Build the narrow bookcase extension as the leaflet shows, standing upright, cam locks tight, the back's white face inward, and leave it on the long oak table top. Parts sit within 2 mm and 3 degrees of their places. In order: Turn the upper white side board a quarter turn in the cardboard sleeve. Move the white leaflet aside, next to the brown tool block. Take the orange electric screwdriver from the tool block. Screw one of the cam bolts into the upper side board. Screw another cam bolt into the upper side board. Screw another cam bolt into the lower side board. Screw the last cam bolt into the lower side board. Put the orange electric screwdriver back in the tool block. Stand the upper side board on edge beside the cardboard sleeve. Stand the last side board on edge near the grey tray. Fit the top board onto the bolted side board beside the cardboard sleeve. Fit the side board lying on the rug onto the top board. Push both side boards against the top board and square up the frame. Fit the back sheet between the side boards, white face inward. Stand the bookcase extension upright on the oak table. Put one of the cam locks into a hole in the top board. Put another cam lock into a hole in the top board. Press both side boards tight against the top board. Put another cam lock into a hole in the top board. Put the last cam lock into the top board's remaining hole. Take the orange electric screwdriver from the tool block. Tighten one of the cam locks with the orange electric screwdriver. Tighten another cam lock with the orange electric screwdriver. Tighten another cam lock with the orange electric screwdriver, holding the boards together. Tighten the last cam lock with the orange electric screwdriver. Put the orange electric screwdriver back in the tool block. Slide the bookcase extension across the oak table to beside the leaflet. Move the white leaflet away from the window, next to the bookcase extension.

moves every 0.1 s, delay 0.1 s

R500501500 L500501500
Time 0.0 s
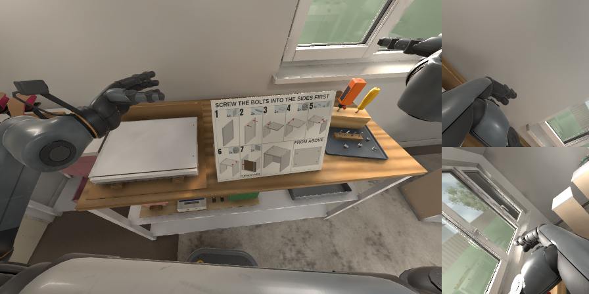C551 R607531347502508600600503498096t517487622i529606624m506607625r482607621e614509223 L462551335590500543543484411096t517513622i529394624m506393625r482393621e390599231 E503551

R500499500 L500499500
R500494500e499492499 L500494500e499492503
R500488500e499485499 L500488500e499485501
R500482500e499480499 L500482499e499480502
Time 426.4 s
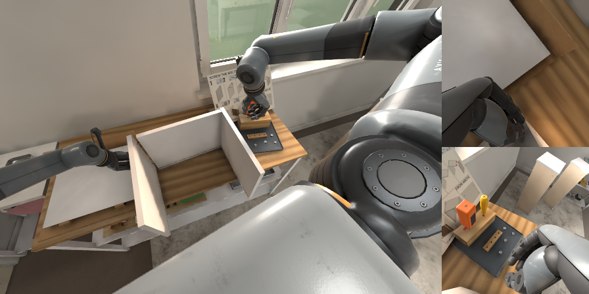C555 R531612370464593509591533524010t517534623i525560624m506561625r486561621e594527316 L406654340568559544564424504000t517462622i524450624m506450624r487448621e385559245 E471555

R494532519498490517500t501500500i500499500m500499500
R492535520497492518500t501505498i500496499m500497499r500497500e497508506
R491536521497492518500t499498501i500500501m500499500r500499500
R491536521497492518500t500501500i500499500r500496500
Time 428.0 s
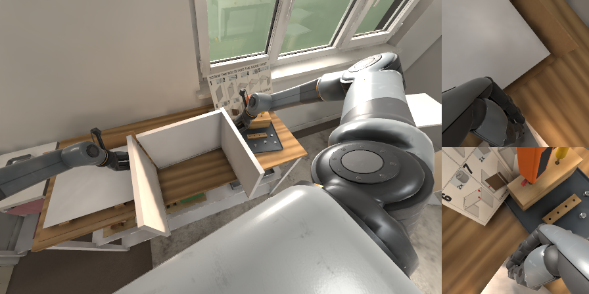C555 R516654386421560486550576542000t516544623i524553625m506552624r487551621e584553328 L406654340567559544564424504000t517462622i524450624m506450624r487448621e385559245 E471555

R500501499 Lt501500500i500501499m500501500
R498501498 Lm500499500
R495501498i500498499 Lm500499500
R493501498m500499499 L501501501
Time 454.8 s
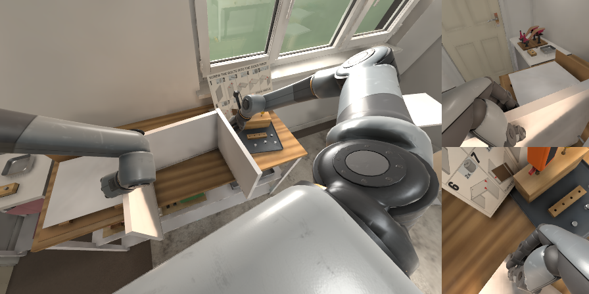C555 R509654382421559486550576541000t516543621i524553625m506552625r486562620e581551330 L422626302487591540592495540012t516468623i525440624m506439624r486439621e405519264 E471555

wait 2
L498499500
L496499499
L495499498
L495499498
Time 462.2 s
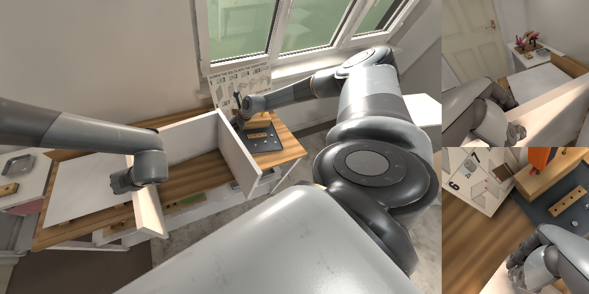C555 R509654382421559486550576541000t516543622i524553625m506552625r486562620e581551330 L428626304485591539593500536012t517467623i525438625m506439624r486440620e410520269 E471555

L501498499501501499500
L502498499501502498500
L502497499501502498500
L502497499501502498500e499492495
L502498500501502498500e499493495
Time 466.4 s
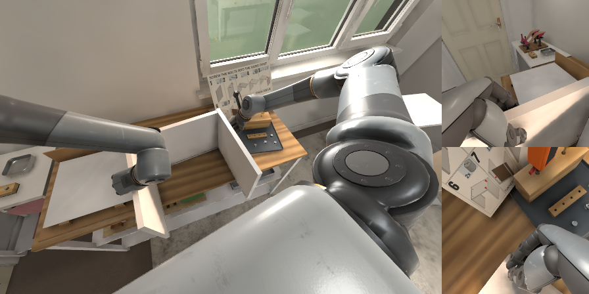C555 R509654382421559486550576541000t516543622i524553625m506552625r486562620e581551330 L429626304483590539591500541019t516470623i525435625m506435625r486436621e411521270 E471555

Lt500515500i502482499m500486499r499484499
Li502482499m500484499r499487500
L500501500i501493500m500493500r499492500
Li500501500m500498500r500498500
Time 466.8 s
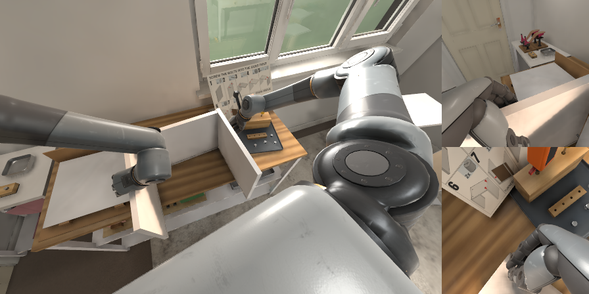C555 R508654382421559486550576541000t516543622i524553625m506552625r486562620e581551330 L429626304483590539591500541050t516485623i527416624m506419624r484420621e410521270 E471555

Lm500502501
Lt501501500
hold
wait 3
L500492500
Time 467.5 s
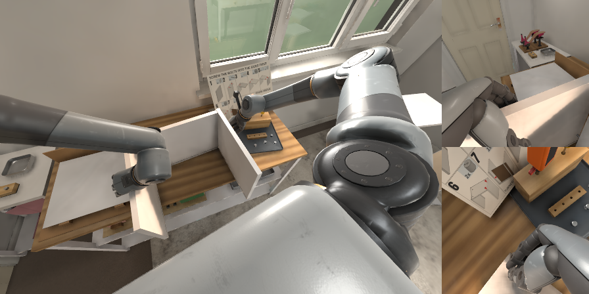C555 R509654382421559486550576541000t516543622i524553625m506552625r486562620e581551330 L429626304483590539591500541050t517486623i527419624m506420625r484420621e410521270 E471555

L500482500
L499473500i500501500m500501500
L496468499500500499500t500497500i500502500m500503500r500503500
L483469498501502495500t500495500i500505500m500505500r500505500
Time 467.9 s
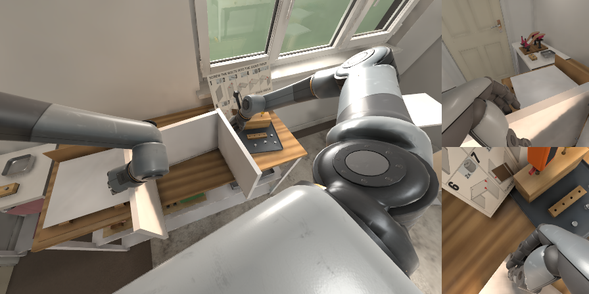C555 R509654382421559486550576541000t516543622i524553625m506552625r486562620e581551330 L429619304483590539591500541050t517486623i527420624m506420625r484420621e409516266 E471555

L469475497502504490500t500493500i499507500m500508500r501507500
Ri500498499 L461487499503505487500t500489500i499511500m500511500r501511500
L460500504503506486500t500489500i499511500m500512500r501511500
L467516514503506485500t500490500i499511500m500508500r501511500e476511462
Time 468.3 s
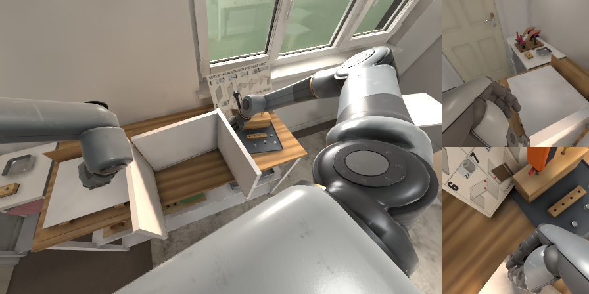C555 R508654382421559486550576541000t516543622i524553625m506552625r486562620e581551330 L418608304497591542592487536036t517480623i526427624m506428625r485427621e396509245 E471555

Ri500498500 L474528523503506486500t500490500i499510500m500506500r500505500e484517483
L479534527503506487500i500504500m500506500r500505500
L481536528503506487500t500497500i500504500m500506500r500504500
L481537526503505486500t500496500i500504500m500506500r500505500
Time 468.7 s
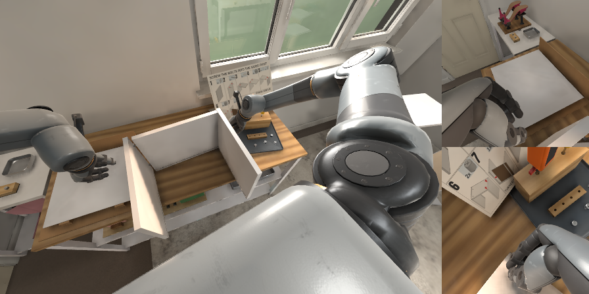C555 R508654382421559486550576541000t516543622i524554625m506552625r486562620e581551330 L406617312520587545590466527013t517468624i525439624m506438625r486437621e387516236 E471555

L482537524503505486500t500496500m500506500r500505500
L486537522504505487500t500496500i500505500m500506500r500505500
L492536521504505488500t500495500i500505500m500506500r500505500
Ri500497499 L497535518503505490500t500495500i500505500r500505500
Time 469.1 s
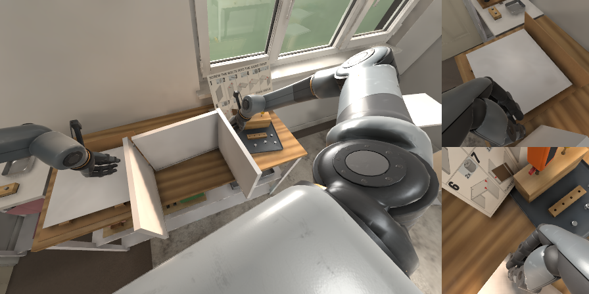C555 R509654382421560486550576541000t516543622i524553625m506552625r486562620e581551330 L400633323540579546583447518003t517464624i524443625m506445625r487443621e384529238 E471555

L500533516502504490500t500495500i500504500r500504500
L502533514502503490500t500496499i500503499m500502499
L503533513502504490500t501486494i499509496m500504497
L503533513503504491500t502484493i499510496m500505497
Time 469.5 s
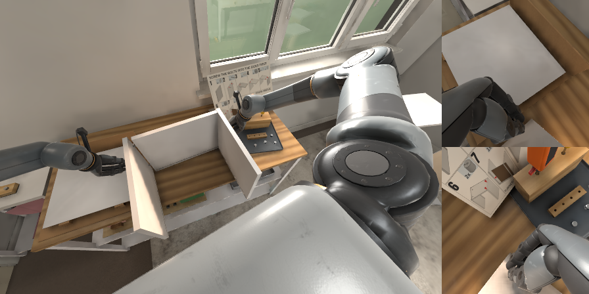C555 R508654382421559486550576541000t516543622i524553625m506552625r486562620e581551330 L399646330555570546575435511000t517460624i524447625m506449625r487448621e382544241 E471555

Rt501501500 L503531513503503491500t501490497i499506498m500503499
L504526511502502492500t501498500i500502500m500501500
L504519508501502494500m500501500
L503511505t501498499m500500499
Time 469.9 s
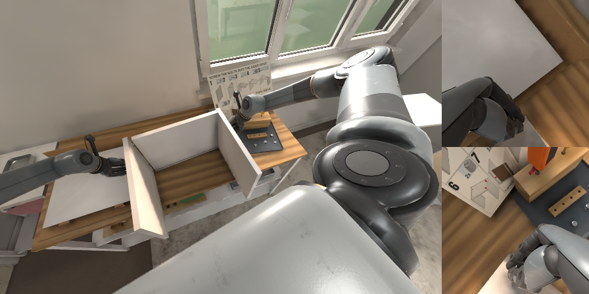C555 R509654382421559486550576541000t516543622i524553625m506552625r486562620e581551330 L399658335565561545567426505000t516458623i524448625m506450624r487448621e383560242 E471555

Lt500498499i500502499
hold
Lt500497499i500502499m500501500
hold
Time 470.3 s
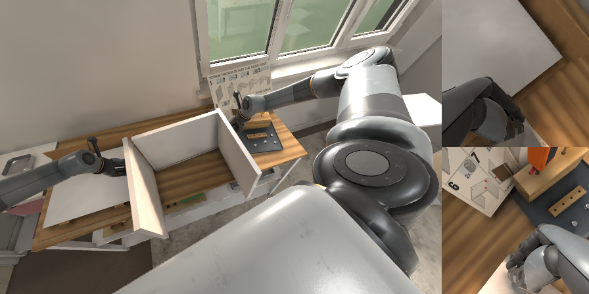C555 R509654382421559486550576541000t516543622i524553625m506552625r486562620e581551330 L400661336567559544565424503000t516459623i524448625m506449624r487448621e384564242 E471555

hold
L501501501
Lt501497499i500503499
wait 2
R498501499 L503501501
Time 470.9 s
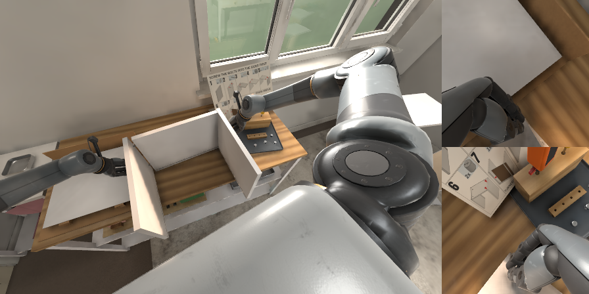C555 R509654382421559486550576541000t516543622i524553625m506552625r486562620e581551330 L400661336567559544565424504000t517459623i524448625m506449624r487448621e384564242 E471555

R497501499 L506501502
L507501503
L506501503
Ri500498499 L506501503i500502499
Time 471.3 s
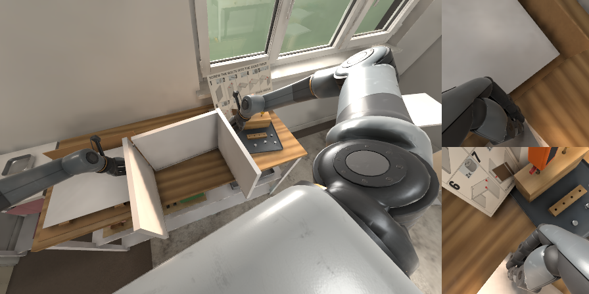C555 R508654382421559486550576541000t516543622i524553625m506552625r486562620e580551330 L403661337567559544565424503000t517459623i524448625m506450624r487448621e384564243 E471555

L507501503
L508501504t501492497i500505498m500502499
L509502504t503480491i499513495m500506497
Rt501511495i499490496m500495497r500499500 L508502504t505470484i498520491m500510495
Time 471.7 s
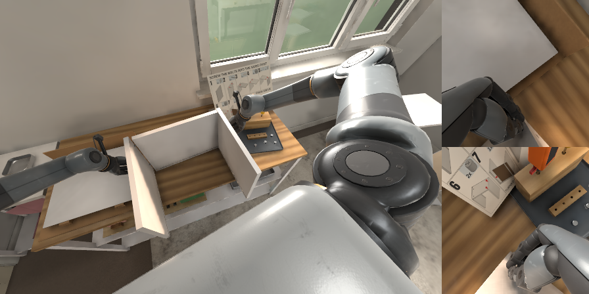C555 R508654382421560486550576541000t517545621i524554625m506553625r486562620e581551330 L405661338567559544565424504000t517456622i524447625m506449624r487448621e385564245 E471555

R499502499t503522488i499483492m500491495r500497499 Lt505471483i498520490m500510494
Rt504528484i498480490m500489494r500496499 Lt504479489i499516493m500508496
Rt503520489i499484493m500492496r500498499 Lt502487493i499511495m500505497
Rt502512494i499490496m500494497 Lt501495497i499506498m500503499
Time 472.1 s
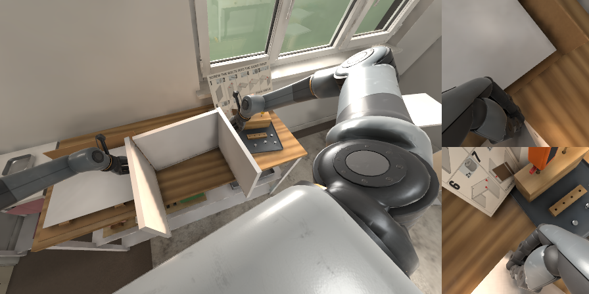C555 R508654382421559486550576541000t515548620i524552624m506552624r486559620e581551330 L406661338567559544565424504000t516453621i524447625m506449624r487448621e385564246 E471555

Rt502507497i499493497m500496498r500501501 Lt500503500i500501500m500501500
Rt502503499i500494498m500497499r500502501 Lt500505500i500501500m500499500
R498501499t501499501i500496499m500498499r500502501 L504500502i500501500
R496501498t501500501r500501500 L506500503t501492496i499508497m500503499
R494501497t501502501i499494498 L508500504t503481490i499515493m500507497
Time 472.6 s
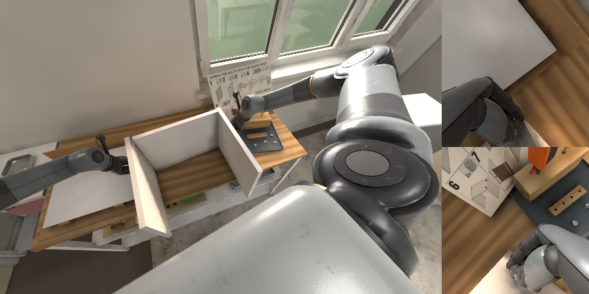C555 R508654382421560486550576541000t516547620i524554625m506553625r486560620e581551330 L406661339567559544565424504000t516455620i524446626m506448625r487448621e386564246 E471555

R493501496t501503500i499492497 L508500504t504476486i499519490m500510495e502495506
Rt501503499i499491497m500496498 L507501503t504478488i499517491m500512495r500504500e501495504
Rt501503499i499490496 Lt504482492i499514494m500511496e500497501
Rt501499501i499492498m500497499 Lt503487495i499511495m500509497
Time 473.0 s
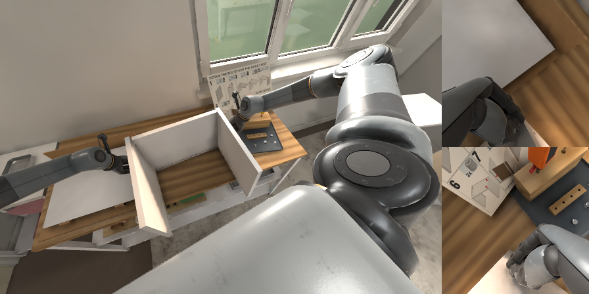C555 R507654382421560486550576541000t516549621i524555626m506554625r486561620e580550330 L407661339567560544565424504000t515452618i524448624m506448625r487449621e386563247 E471555

Lt503491497i499509496m500508497
Lt502496499i499507497m500507497
Rt501499501i499492497m500496498 Lt501500501i500505498m500505498
Rt501501500i499491496 Lt501502502i500505499
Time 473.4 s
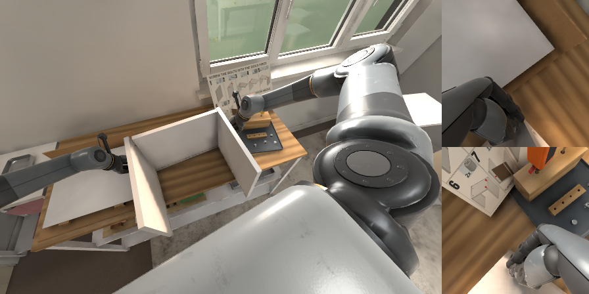C555 R507654382421560486550576541000t516549621i524556626m506554626r486561620e580550330 L407660339567560544565424504000t516452619i524446625m506448626r487452621e386563247 E471555

hold
Rt502502499i499490496m500495497 Lt501501502i499507498m500503498r500496500
R492502498t501499501i499492497m500496498 L504502502t501500501i499508497
R494502498t501498501 L505502503t502498500i499509497m500504497
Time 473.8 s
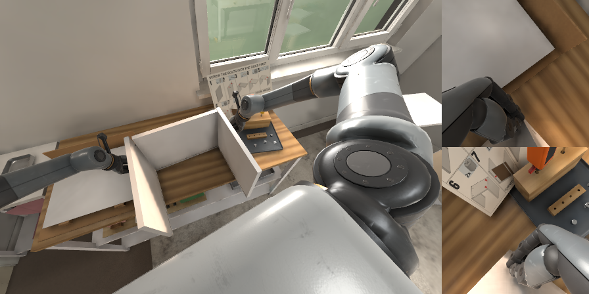C555 R507654382421560486550576541000t516550621i524556626m506554625r486561620e580550330 L407660339567560545565424504000t516452620i524445626m506448626r487452621e386563247 E471555

hold
Lt502497499i499510496m500506497
Lt502497499i499511496
R496502498 Lt502496499
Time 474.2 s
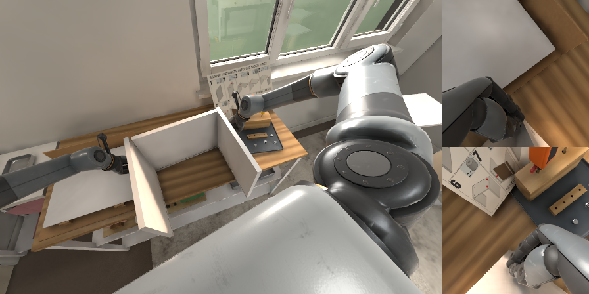C555 R507654382421560486550576541000t517549621i524556626m506554625r486561620e580550330 L407661339567560544565424504000t516451620i524445626m506447626r487448621e386563247 E471555

R497502498 L507501504t502496498
Lt502495497i499511496
hold
R497502498 L506500505t501499499i499509496m500508497r500504500
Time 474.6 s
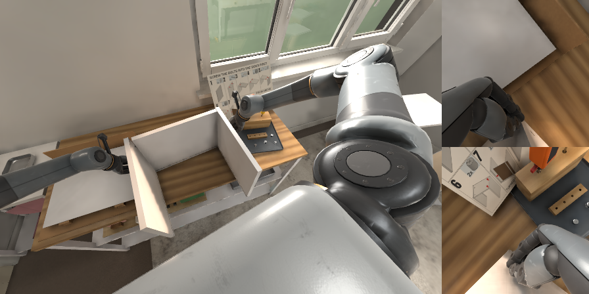C555 R507654382421560486550576541000t517549621i524556626m506554625r486561620e580550330 L407661339567560544565424504000t516450620i524445626m506446626r487448621e386563247 E471555

Lt501503501i499506498m500506498
L506500504t501503502
R496502498 L505500503
R496502497 Lt502502502i499507498m500506498
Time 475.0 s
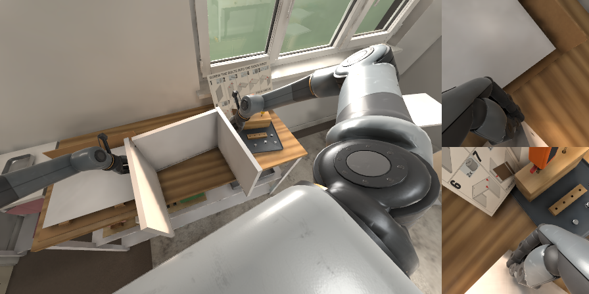C555 R507654382421560486550576541000t517549621i524556626m506554625r486561620e580550330 L407661339567560544565424504000t516451619i524445626m506447626r487452621e386563247 E471555

Lt502501502m500504498r500496500
L506500504t502500501i499508497
Lt502499500i499509496m500505497r500497500
Lt502499500i499510496
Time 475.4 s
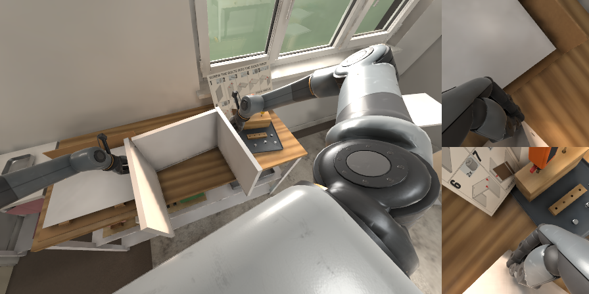C555 R507654382421560486550576541000t517549621i524556626m506554625r486561620e580550330 L407661339567560544565424504000t516451620i524444626m506447626r487450621e386563247 E471555

Lt502498499
Lt501502501i499508498m500507498r500504500
Li499507498
hold
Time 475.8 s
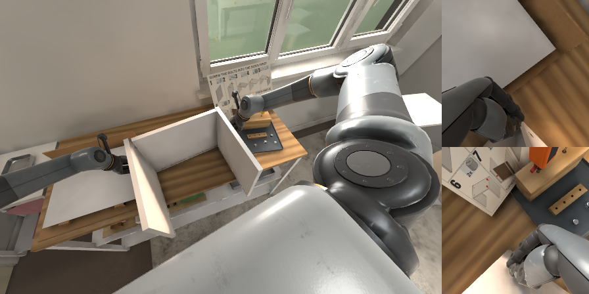C555 R507654382421560486550576541000t517549621i524556626m506554625r486561620e580550330 L407661339567560544565424504000t516451620i524445626m506447626r487449621e386563247 E471555

hold
hold
hold
hold
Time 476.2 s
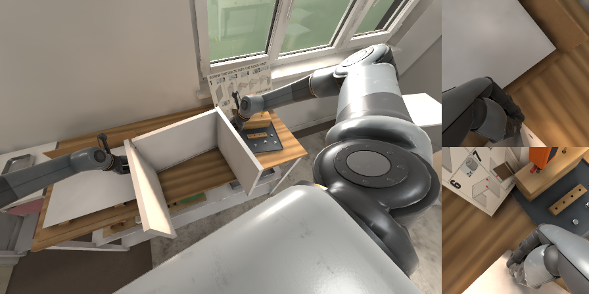C555 R507654382421560486550576541000t517549621i524556626m506554625r486561620e580550330 L407661339567560544565424504000t516453621i524445626m506447626r487453621e386563247 E471555

hold
hold
hold
hold
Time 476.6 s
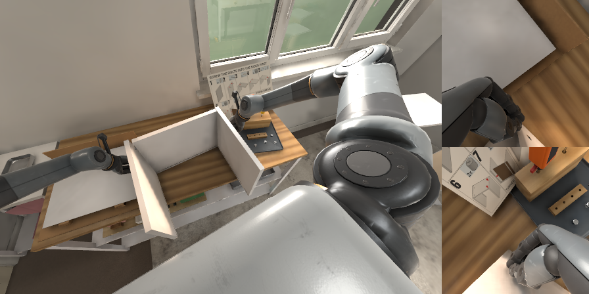C555 R507654382421560486550576541000t517549621i524556626m506554625r486561620e580550330 L407661339567560544565424504000t516453621i524446626m506447626r487453621e386563247 E471555

hold
hold
hold
Lt501502501i500505498m500504498
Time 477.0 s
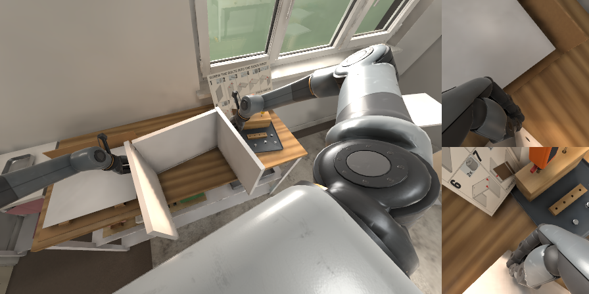C555 R507654382421560486550576541000t517549621i524556626m506554625r486561620e580550330 L407661339567560544565424504000t516453621i524446626m506448626r487452621e386563247 E471555

Lt501503501i500504499
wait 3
Lt500502500i500503498
Li500503499
Lt500503500
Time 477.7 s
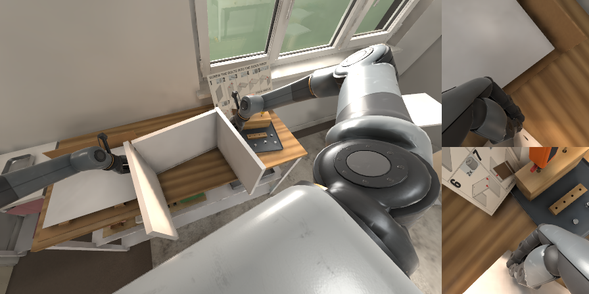C555 R507654382421560486550576541000t517548621i524556626m506554625r486561620e580550330 L407661339567560544565424504000t516455622i524446626m506448626r487452621e386563247 E471555

R498501500 L503501502i500502499
R499501500 L501500502
R500501501 L499500501
R502501501 L498500501
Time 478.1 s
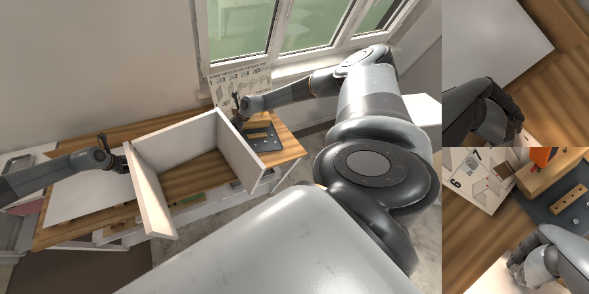C555 R507654382421560486550576541000t517548621i524556626m506554625r486561620e580550330 L407661339567560544565424504000t516456621i524446625m506449626r487452621e386563247 E471555

R503501501t501501500 L497501500
R503501502t501503499i499492497 L495501499m500500499r500497500
R503501502i499491497m500497498 L495502498
R503501502t502505498m500496498 L495502499
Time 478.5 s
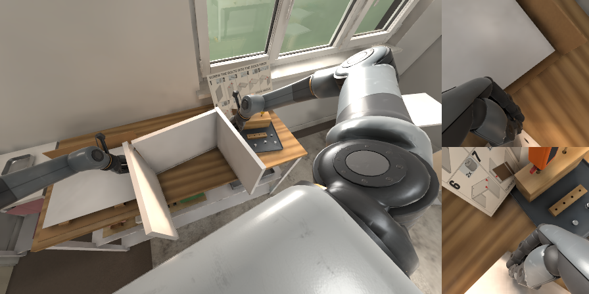C555 R508654382421559486550576541000t516547622i524555625m506553625r486561620e580551330 L405660339567559544565424503000t516456621i524446625m506449625r487451621e386563246 E471555

Rt502506498i499490497 L495501499
Ri499490496 L495500499
Rt501503499i499492497m500497499
Rt501497501i500496499m500499500r500501501 L499501500
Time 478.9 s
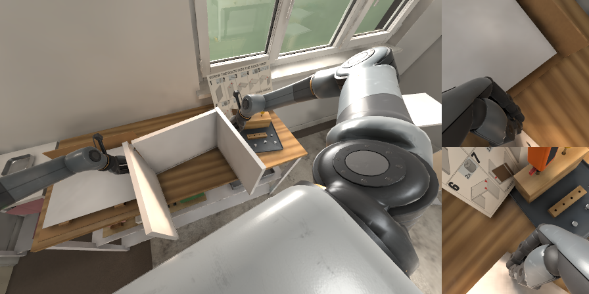C555 R508654383421559486550576541000t516547622i524554625m506553625r486561620e581551330 L404660339567559544565424504000t516456621i524446625m506449625r487449621e385564245 E471555

hold
Rt500497500i500496499
Rm500499499r500499500
Ri500497499
L500500499
L500494496i500501500
Rr500499500 L500487492
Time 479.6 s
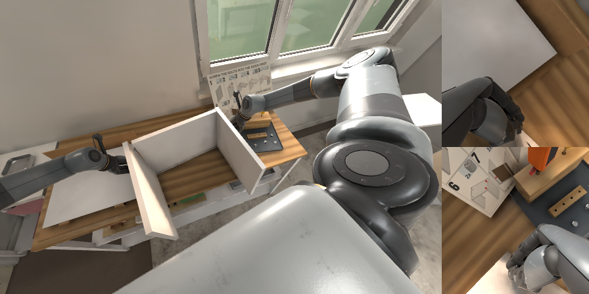C555 R508654383421559486550576541000t516544621i524554626m506552625r486561621e581551330 L404660339567559544565424504000t516456621i524446625m506449625r487449621e385564245 E471555

Ri500498499 L501483490
Rt500499500 L502482489t500502500
L503481489500499499500
Rr500499500 L504480489500498499500e494477489
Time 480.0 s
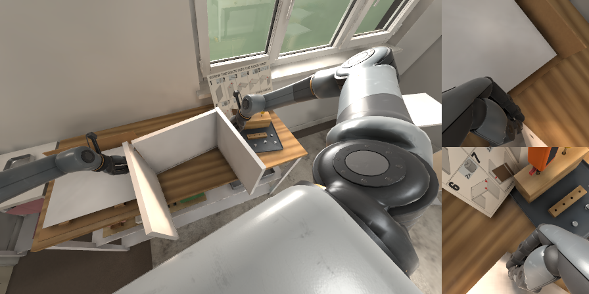C555 R508654383421559486550576541000t516544621i524554625m506552625r486560621e581551330 L404653335567559545565424504000t516456621i524446625m506449625r487449621e382557241 E471555

L505479489500498500500e495474490
L506479489500498500500
L507479489500498500500i500502499
Rr500499500 L507479489500498500500
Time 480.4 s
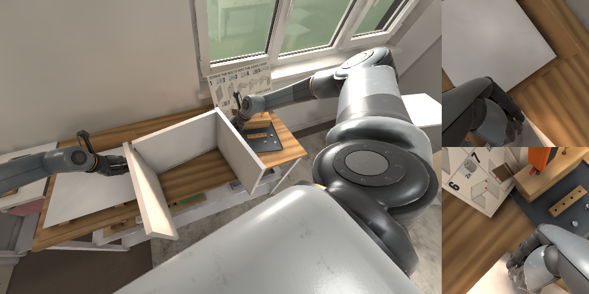C555 R508654383421559486550576541000t516544621i524554625m506552625r486559621e581551330 L406644330566559547564424506000t516457620i524446625m506449625r487449621e380548236 E471555

Rt500498501 L506479489499498499500t500501501
Ri500499500 L506480489499498499500
L505483491500498500500
Rt500499500r500499500 L504487493
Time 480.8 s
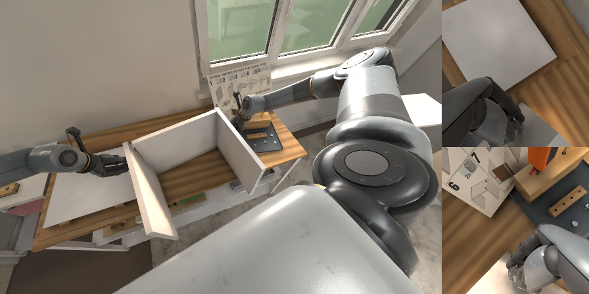C555 R508654383421559486550576541000t516544621i524554625m506552625r486558621e581551330 L409635325564559549564423508000t516457621i524447625m506449625r487449621e379540231 E471555

Rt500499500i500498499 L502493496
hold
hold
Rm500499500r500499500
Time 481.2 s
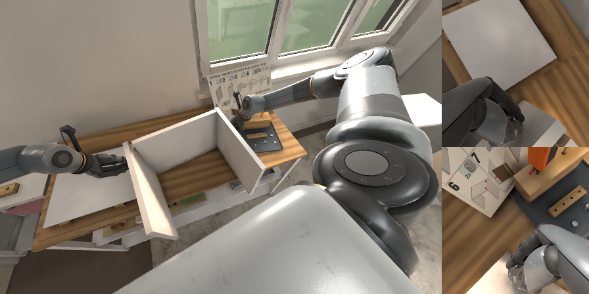C555 R508654383421559486550576541000t516543621i524554625m506552624r486557621e581551330 L410631323564559550564424509000t516457621i524446625m506449625r487449621e379538229 E471555

hold
L501501500
L502501501
L503501502m500501499
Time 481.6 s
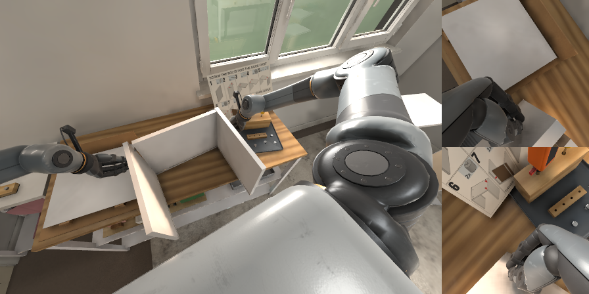C555 R508654383421559486550576541000t516543621i524554625m506552625r487557621e581551330 L410631323564559550564424509000t516457621i524446625m506449625r487449621e379538229 E471555

Rr500499500 L503501502
L503501502
L504501502
L504501502
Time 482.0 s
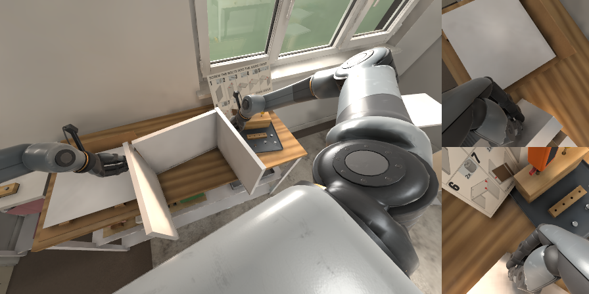C555 R508654383421559486550576541000t516543621i524554625m506552625r487556621e581551330 L411631324564559550564424509000t516457621i524446625m506449625r487449621e379538230 E471555

L504500502
L503500502
L502501502
hold
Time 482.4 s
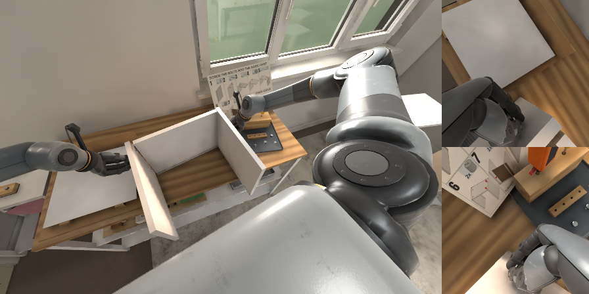C555 R509654383421559486550576541000t516543621i524554625m506552625r487556621e581551330 L413631325564559550564424509000t516456621i524446625m506449625r487449621e379538231 E471555

Lt501495498i499506498m500503498r500501499
Lt502483492i499513494m500507496r500503499
Lt503481491i499514494m500508496r500503499
Lt501489496i499509497m500505498r500501500
